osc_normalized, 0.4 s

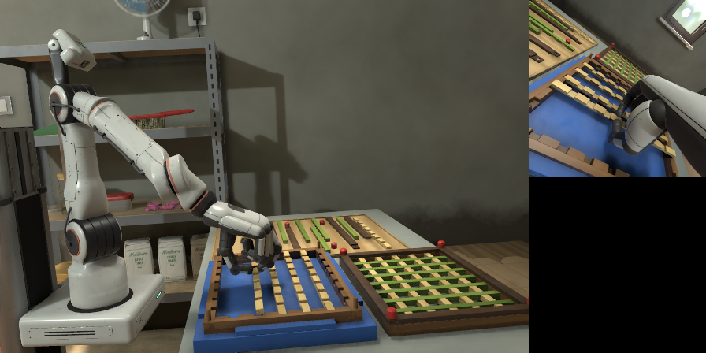R 509 -159 817, 13 4 -99, 99 10 13, 0, tips 25 51 155, 26 80 157, 9 64 89, -15 61 80, -31 60 72. Base. Camera 593 -1077 1171, -6 99 -14, 100 5 -6

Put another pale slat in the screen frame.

[-0.027, 0.000, -0.014, 0.000, 0.000, 0.000, 1.00, 0.000, 0.000, 0.000, 0.000, 0.000, 0.000, 0.000, 0.000, 0.000, 0.000, 0.000, 0.000, 0.000, 0.000, 0.000, 0.000, 0.000, 0.000]
